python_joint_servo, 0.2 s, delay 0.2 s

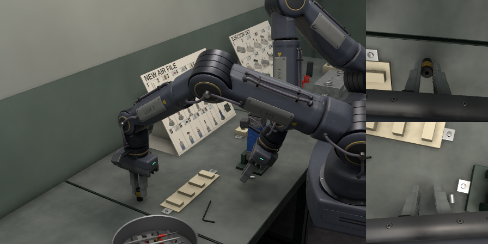R joints -37 60 2 127 -121 37 150, 361 10 36, 46 5 -88, 11 -99 0, 22. L joints 5 67 8 61 -34 57 -83, 619 193 30, 0 0 -100, 98 -19 0, 18. Torso joints 541. Base. Camera 77 1126 721, 36 -84 -41, -92 -39 -2
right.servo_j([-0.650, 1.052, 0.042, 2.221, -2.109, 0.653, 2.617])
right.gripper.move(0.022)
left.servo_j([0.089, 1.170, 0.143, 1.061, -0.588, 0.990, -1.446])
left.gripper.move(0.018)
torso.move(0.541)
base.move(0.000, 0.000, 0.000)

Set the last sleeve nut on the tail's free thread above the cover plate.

right.servo_j([-0.650, 1.052, 0.042, 2.222, -2.110, 0.654, 2.618])
left.servo_j([0.067, 1.040, 0.154, 1.156, -0.572, 1.035, -1.430])
left.gripper.move(0.012)
